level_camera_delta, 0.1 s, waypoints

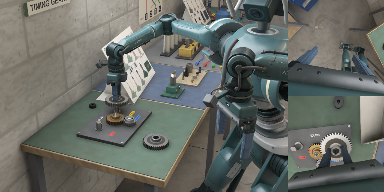R -120 696 1488, 0 100 0, 26 0 96, 31. L 223 501 806, 0 100 0, -29 0 96, 110. Base. Camera 789, 0 42 91, 100 0 0

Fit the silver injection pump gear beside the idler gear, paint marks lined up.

R500496501500501500469 L501500500 B500500500
